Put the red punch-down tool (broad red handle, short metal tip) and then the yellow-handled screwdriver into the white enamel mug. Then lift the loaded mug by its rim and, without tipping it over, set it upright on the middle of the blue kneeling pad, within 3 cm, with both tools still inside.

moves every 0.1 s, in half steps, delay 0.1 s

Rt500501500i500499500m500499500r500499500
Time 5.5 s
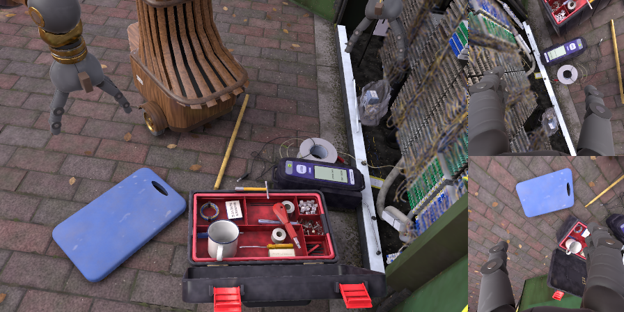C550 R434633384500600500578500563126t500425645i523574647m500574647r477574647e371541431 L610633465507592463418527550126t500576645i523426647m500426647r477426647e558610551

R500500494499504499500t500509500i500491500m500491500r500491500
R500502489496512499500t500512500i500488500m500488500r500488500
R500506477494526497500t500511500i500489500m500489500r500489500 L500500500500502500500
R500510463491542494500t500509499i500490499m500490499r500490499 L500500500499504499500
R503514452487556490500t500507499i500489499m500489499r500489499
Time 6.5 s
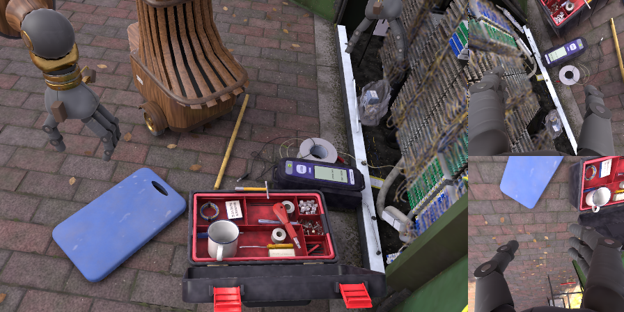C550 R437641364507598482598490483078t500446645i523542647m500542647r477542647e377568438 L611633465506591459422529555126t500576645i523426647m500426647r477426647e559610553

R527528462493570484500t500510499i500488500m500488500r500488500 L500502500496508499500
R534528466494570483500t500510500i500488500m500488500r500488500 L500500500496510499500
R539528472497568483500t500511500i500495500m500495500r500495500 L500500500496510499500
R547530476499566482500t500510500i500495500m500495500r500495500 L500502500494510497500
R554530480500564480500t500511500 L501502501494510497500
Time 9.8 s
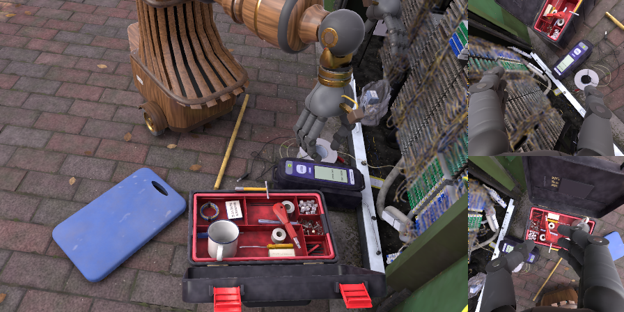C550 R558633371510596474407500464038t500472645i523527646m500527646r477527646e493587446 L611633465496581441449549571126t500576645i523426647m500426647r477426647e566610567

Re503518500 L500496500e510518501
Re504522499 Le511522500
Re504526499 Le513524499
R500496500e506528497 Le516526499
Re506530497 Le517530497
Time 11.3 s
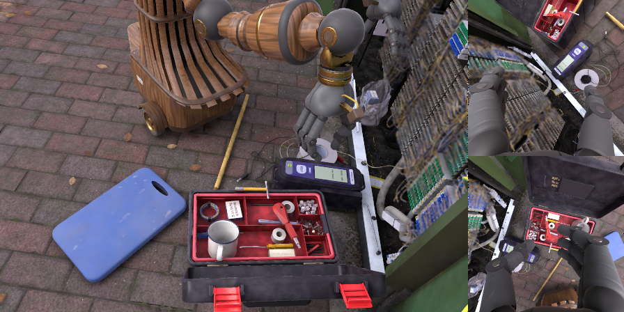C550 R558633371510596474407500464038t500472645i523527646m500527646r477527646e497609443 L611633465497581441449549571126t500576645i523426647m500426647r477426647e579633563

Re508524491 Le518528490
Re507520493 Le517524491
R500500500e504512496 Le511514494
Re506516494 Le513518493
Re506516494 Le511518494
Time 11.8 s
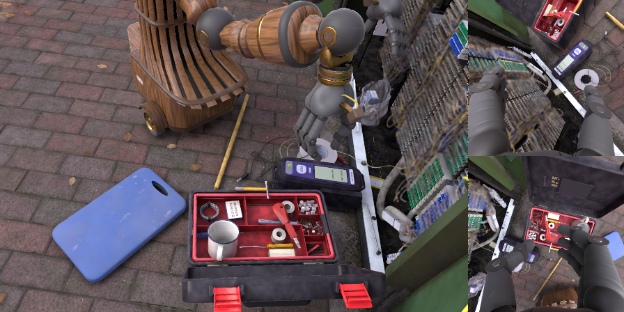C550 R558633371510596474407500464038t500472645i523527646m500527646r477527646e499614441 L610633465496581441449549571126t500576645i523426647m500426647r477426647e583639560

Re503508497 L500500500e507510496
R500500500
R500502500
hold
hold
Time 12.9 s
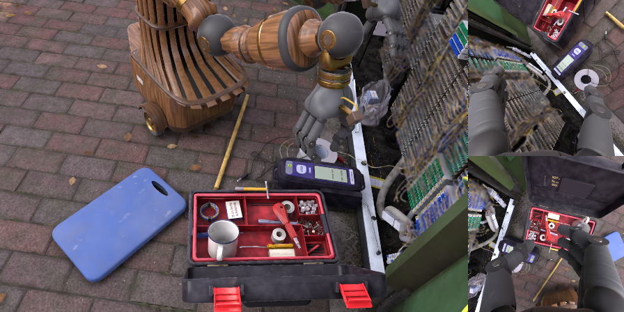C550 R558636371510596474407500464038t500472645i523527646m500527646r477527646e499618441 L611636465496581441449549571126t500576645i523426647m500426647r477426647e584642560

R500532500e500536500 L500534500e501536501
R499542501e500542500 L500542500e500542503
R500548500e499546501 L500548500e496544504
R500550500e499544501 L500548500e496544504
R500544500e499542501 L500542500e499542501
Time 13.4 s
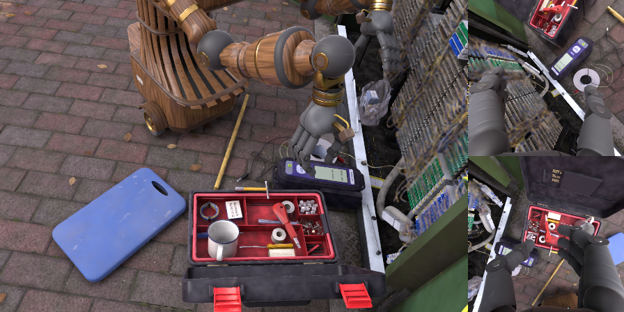C550 R559648371510596474407500464038t500472645i523527646m500527646r477527646e499629441 L611648465496581441449549571126t500576645i523426647m500426647r477426647e583653560

R499542499e500542500 L500542500e499542501
R499540501e500542500 L500542500e500542503
R499538501e500540500 L500538500e501540501
R500536500e500538500 L500536500e501538501
R500536500e500538500 L500536500e500538500
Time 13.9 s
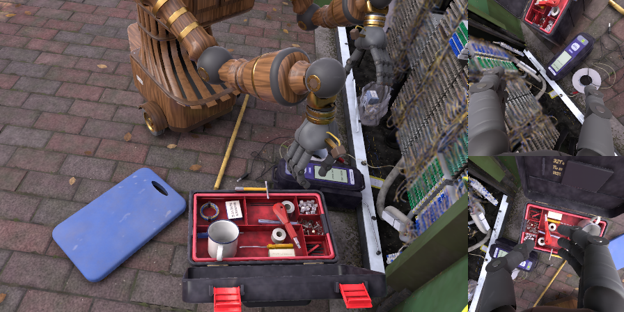C550 R558659371510596474407500464038t500472645i523527646m500527646r477527646e499640441 L611659465496581441449549571126t500576645i523426647m500426647r477426647e583664560

R500538500e500538500 L499538501e501540501
R500540500e500540500 L499540501e500540503
R500540500e500540500 L500540500e500540500
R499538501e500540500 L500536500e501540499
R500538500e500540500 L500538500e500540500
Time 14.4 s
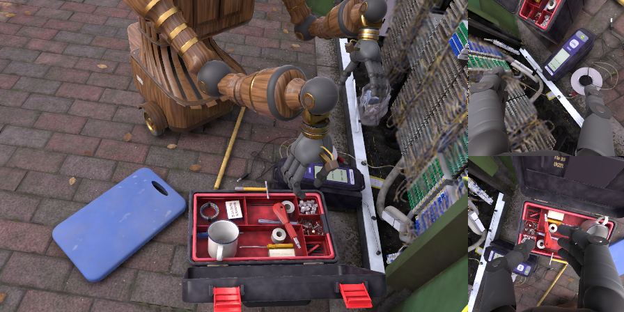C550 R558670371510596474407500464038t500472645i523527646m500527646r477527646e499651441 L611670465496581441449549571126t500576645i523426647m500426647r477426647e583675560

R500538500e500540500 L500540500e500540500
R500536500e500540500 L500538500e500540500
R500538500e500540500 L500538500e500540500
R500538500e500540500 L500538500e501540501
R500540500e500540500 L500538500e500540500
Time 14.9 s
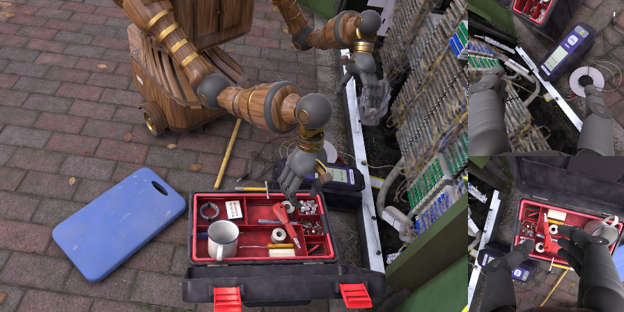C550 R558681371510596474407500464038t500472645i523527646m500527646r477527646e499662441 L611681465496581441449549571126t500576645i523426647m500426647r477426647e583687560

R500540500e500540500 L500538500e500540500
R500538500e500540500 L500538500e500540500
R500540500e500540500 L500540500e499542501
R500540500e500540500 L500540500e499540501
R499538501e500540500 L500540500e499540501
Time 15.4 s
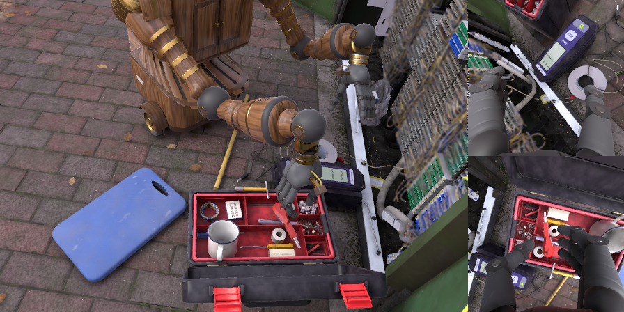C550 R558692371510596474407500464038t500472645i523527646m500527646r477527646e499673441 L611692465496581441449549571126t500576645i523426647m500426647r477426647e583698560

R499538501e500540500 L500538500e500540500
R500538500e500540500 L500538500e501540501
R500536500e501538499 L499536499e503540500
R500530500e501536499 L500530500e504538499
R500522500e503530497 L500522500e506532497
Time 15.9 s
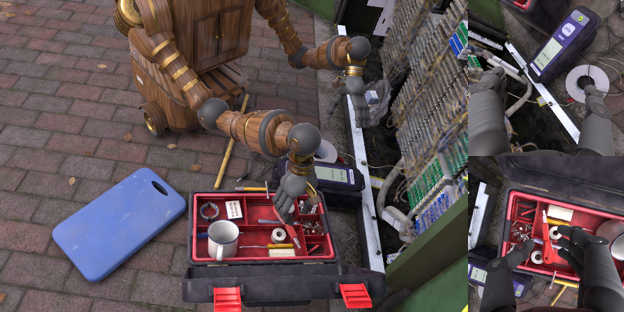C550 R558702371510596474407500464038t500472645i523527646m500527646r477527646e499684441 L611702465496581441449549571126t500576645i523426647m500426647r477426647e583708560

R500514500e501520499 L500514500e504520499
R500506500 L499506501
L499502501
R500500500
hold
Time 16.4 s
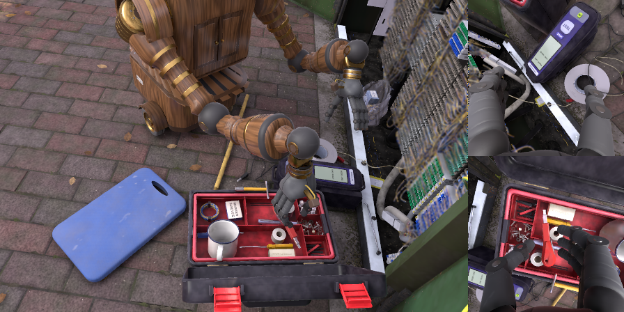C550 R559704371510596474407500464038t500472645i523527646m500527646r477527646e499687441 L610704466497581441449549571126t500576645i523426647m500426647r477426647e583711560

R499500499 L500500500
R499500499t500502500i500498500m500498500r500498500 L500500497
R499504499i500499500m500499500r500499500
R500512497t500510498i500495499m500495499r500495499
R501522496t500501500i500500501m500500501r500500501 L500500500
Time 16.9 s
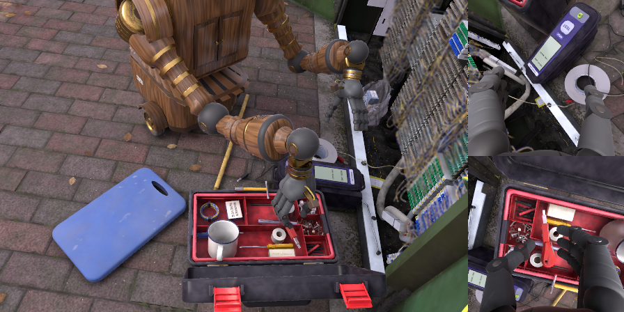C550 R558705371510596474407500464034t500474644i523526646m500526646r477526646e499687441 L610704465496581441449549571126t500576645i523426647m500426647r477426647e583711559

R501532496500498500500t500510497i500495499m500495499r500495499 L500500500
R501540496t500499501i500500501m500500501r500500501 L501500501
R503544494500498500500t500504499i500497499m500497499r500497499
R503542494500498500500t500496502i500500501m500500501r500500501
R501538496500498500500
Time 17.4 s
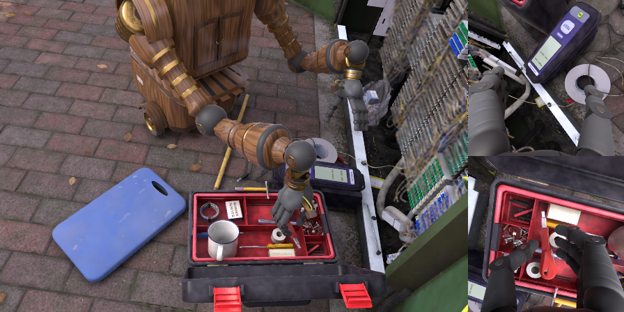C550 R559716369510596475407500463026t500479644i523523646m500523646r477523646e497690441 L611705465496581441449549571126t500576645i523426647m500426647r477426647e584711559

R501530496
R500524497
R500514497
R501510499
hold
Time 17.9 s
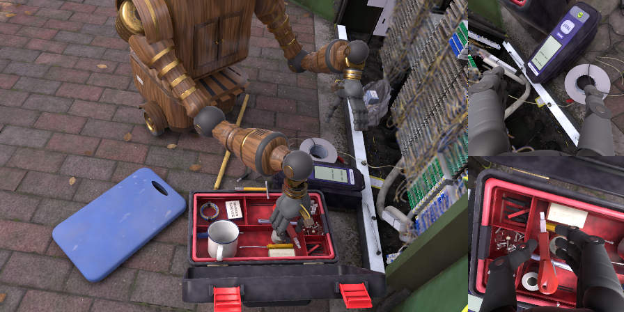C550 R559722368510596475407500463030t500476645i523523647m500523647r477523647e496691442 L611705465496581441449549571126t500576645i523426647m500426647r477426647e584711559

hold
hold
hold
Rt500503500i500496500m500496500r500496500
Rt500505500i500494500m500494500r500494500
Rt500505500i500494500m500494500r500494500
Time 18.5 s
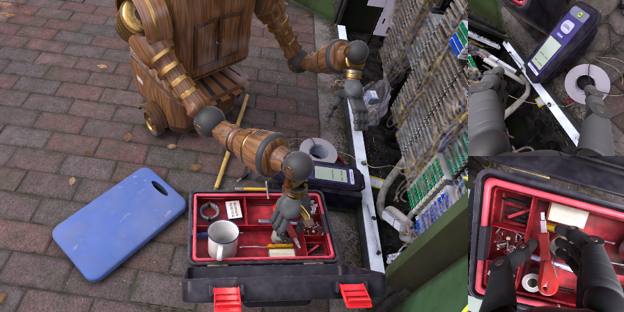C550 R559722368510596475407500462026t500477645i523521647m500521647r477521647e496691442 L611705465496581441449549571126t500576645i523426647m500426647r477426647e584711559

Rt500505500i500494500m500494500r500494500
Rt500505500i500494500m500494500r500494500
R500500500t500505500i500494500m500494500r500494500
Rt500505500i500494500m500494500r500494500
R501500501t500500499i500498499m500499499r500493499
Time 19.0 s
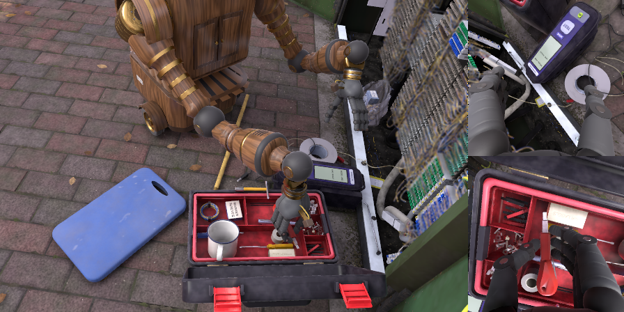C550 R559722368510596475407500462014t500482646i523513648m500514648r477513648e496691442 L611705465496581441449549571126t500576645i523426647m500426647r477426647e584711560

Rt500510496i500495497m500494497r500495497
Rt500520490i500490495m500489495r500491495
Rt500530484i500485493m500485493r500487493
Rm500485494
R497498497t500527486 L497498497
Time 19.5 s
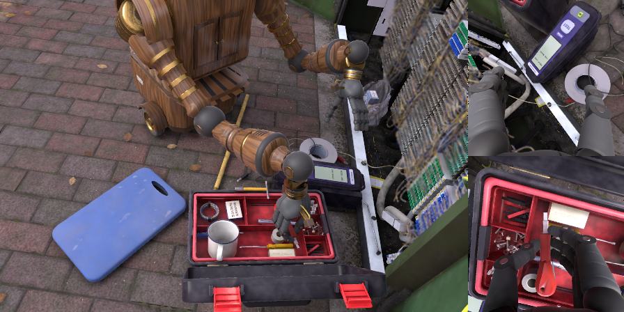C550 R559723368510596475407500462011t500484644i523512646m500513647r477511646e496691442 L611705465496581441449549571126t500576645i523426647m500426647r477426647e584711560

Rm500484493r500486494
hold
hold
hold
R499498501
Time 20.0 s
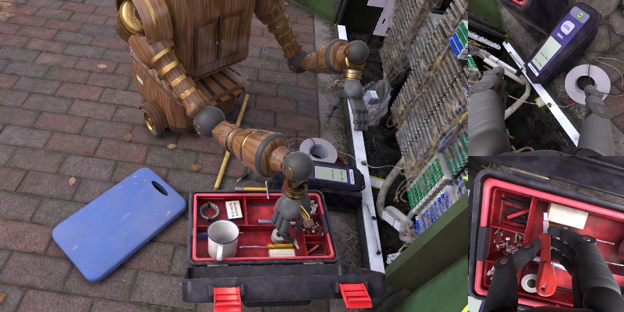C550 R559723368510596475407500463011t500484644i523512646m500513647r477511646e496691442 L611704465496581441449549571126t500576645i523426647m500426647r477426647e584711559

hold
R500496503 L500498503
R500498500
L500500500
L499500499
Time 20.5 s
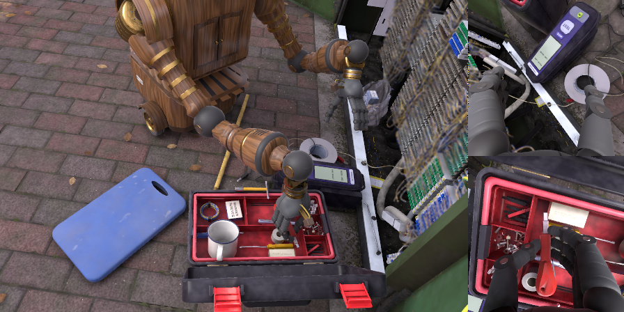C550 R559722368510596475407500462011t500484644i523512646m500513647r477511646e496691442 L611704465496581441449549571126t500576645i523426647m500426647r477426647e583711560

R500496500
R500494500
R500486500
R500478500 L500500500
R499472501499498499500 L501500501
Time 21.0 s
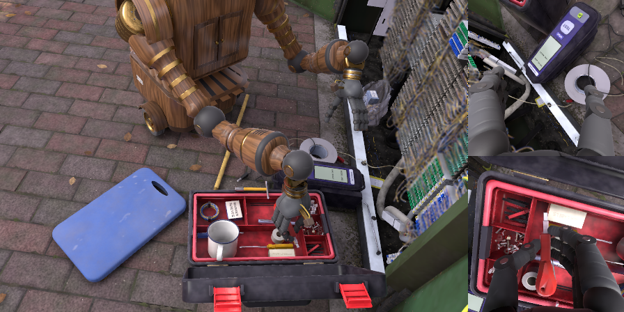C550 R559720368510596474407500463011t500484644i523512646m500513647r477511646e496690441 L610705465496581441449549571126t500576645i523426647m500426647r477426647e583711559

R493466504497494497500
R482462504496488493500 L500498500
R467462504490480487500
R453462507483472483500
R441462509477464477500
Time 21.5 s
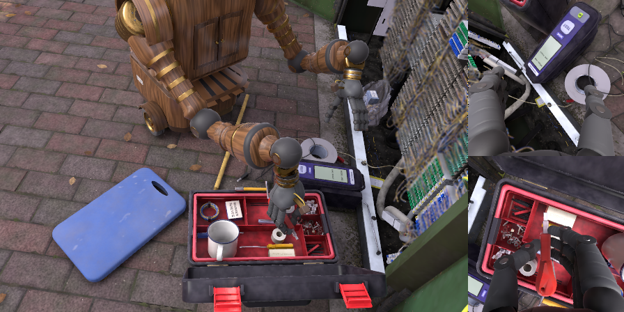C550 R552710369523592469414504449011t500484644i523512646m500513647r477511646e490698444 L611705465496581441449549571126t500576645i523426647m500426647r477426647e584711559

R431462510473460476500
R425462510467458476500
R428458510465458476500
R428460510462462476500
R434464510462464476500
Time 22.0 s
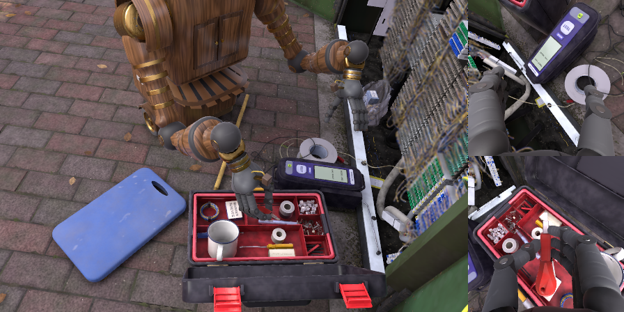C550 R533699372556571458441499420011t500484644i523512646m500513647r477511646e458715444 L611704465496581441449549571126t500576645i523426647m500426647r477426647e584711559

R442470510463464478500
R451474507465464479500
R462480504465462479500
R472486503466460478500
R482494501466462478500
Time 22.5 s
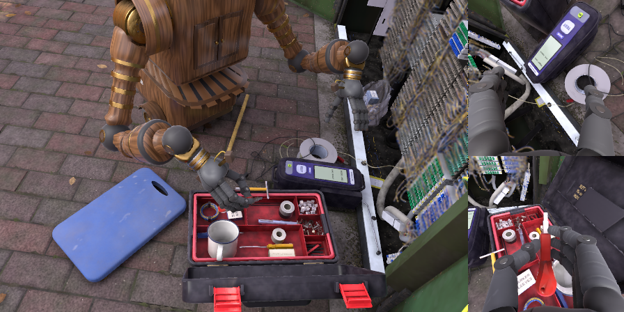C550 R522692374583542463470478407011t500484644i523512646m500513647r477511646e413710439 L611704465496581441449549571126t500576645i523426647m500426647r477426647e584711560

R489498497469464477500
R494500497472466477500
R496498499474472480500
R497500497479480485500
R497500497484486490500
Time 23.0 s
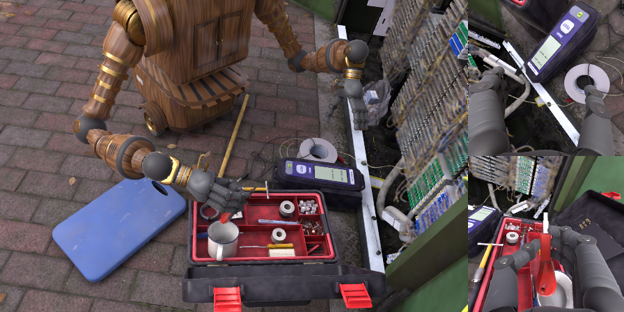C550 R520692374596519481490458410011t500484644i523512646m500513647r477511646e402704439 L611704465496581441449549571126t500576645i523426647m500426647r477426647e583711560

R497498500
hold
R500498500499500499500
hold
hold
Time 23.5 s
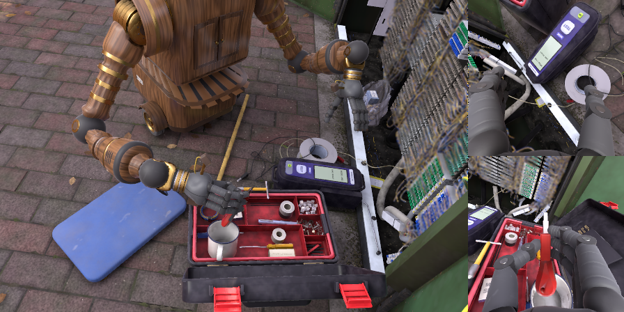C550 R520691373597516483492454411011t500484644i523512646m500513647r477511646e402704439 L611704465496581441449549571126t500576645i523426647m500426647r477426647e583711559

hold
hold
R499498504
R500498503
R503498503
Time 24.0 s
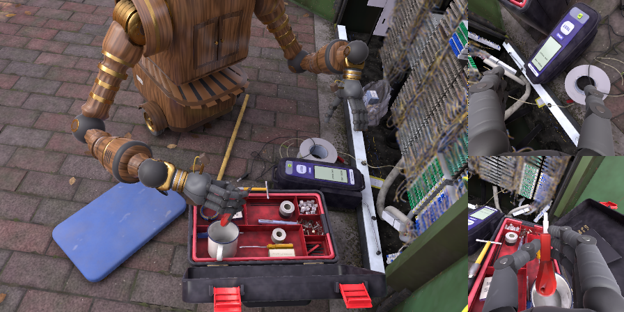C550 R519691374597516483492455411011t500484644i523512646m500513647r477511646e401704440 L610704465496581441449549571126t500576645i523426647m500426647r477426647e584711559

L501500501
R503500500
R501500499
R499500499
R497504497500502500500
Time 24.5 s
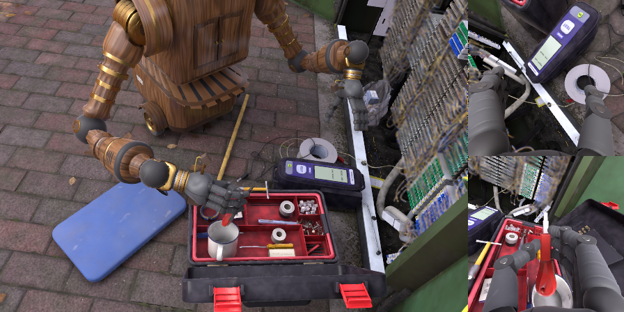C550 R520692374597516483492455411011t500484644i523512646m500513647r477511646e402705439 L611705465496581441449549571126t500576645i523426647m500426647r477426647e584711559

R496512496500506500500
R494520492497510500500
R493528487497512500500
R490536484497512500500 L500500497
R487538484497510500500
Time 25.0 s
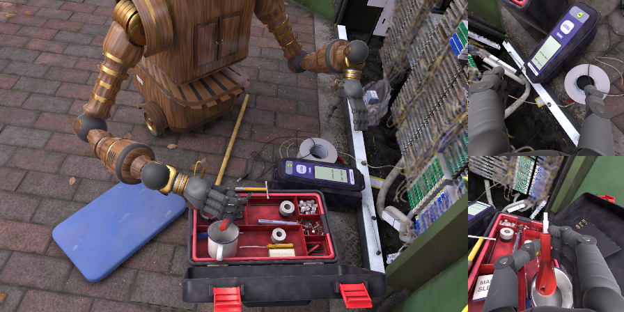C550 R519698371596515475484453413011t500484644i523512646m500513647r477511646e402707443 L611705465496581441449549571126t500576645i523426647m500426647r477426647e583711559

R489538486497506500500 L500498500
R490534487t500526487i500486495m500483493
R491530489500502500500
R493524493
R497518494
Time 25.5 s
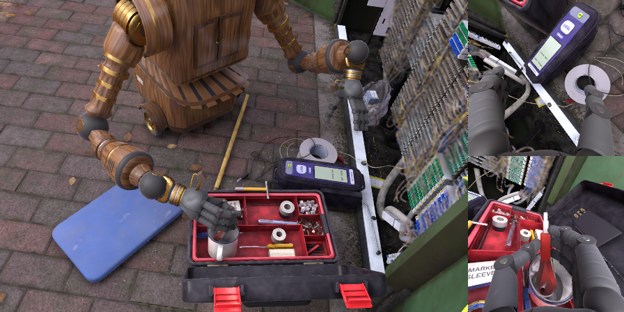C550 R516707368595515471481452414011t500484644i523512647m500513647r477511646e402709446 L611704465496581441449549571126t500576645i523426647m500426647r477426647e584711559

R499514496
R497508497
R497504497 L500500500
R499502499
hold
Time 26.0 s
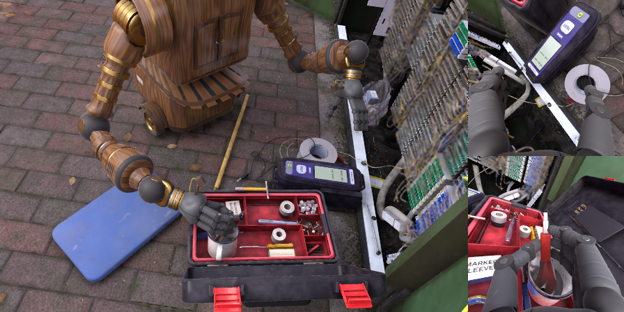C550 R515710367595515471481452414011t500484644i523512647m500513647r477511646e403709446 L611705465496581441449549571126t500576645i523426647m500426647r477426647e584711559

hold
hold
hold
hold
R501498499
hold
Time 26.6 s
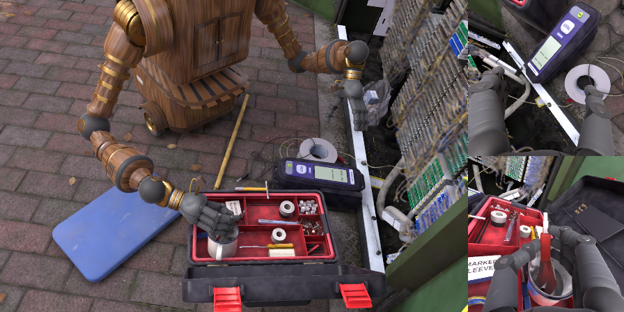C550 R515710367595515471481452414011t500484644i523512647m500513647r477511646e403709447 L610705465496581441449549571126t500576645i523426647m500426647r477426647e583711559

hold
R500498500
R503498500
Rt500516493i500491497m500489496r500492497
Rt500503499i500498499m500498499r500499499
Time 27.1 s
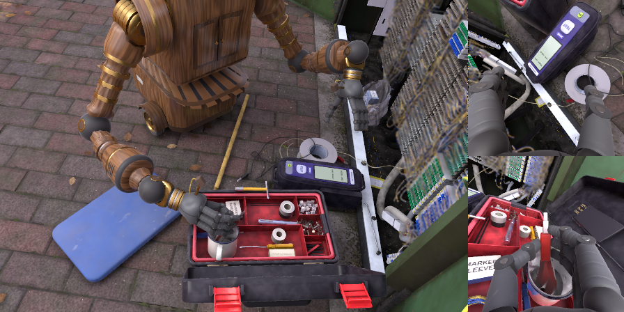C550 R516710366595515471481452414011t500484644i523512647m500513647r477511646e403709446 L611705465496581441449549571126t500576645i523426647m500426647r477426647e584711560

Rt500499500i500501500m500501500r500501500
Rt500498500i500503500m500503500r500503500
Rt500497500i500504500m500504500r500504500
Rt500495500i500508500m500507500r500508500
Rt500494500
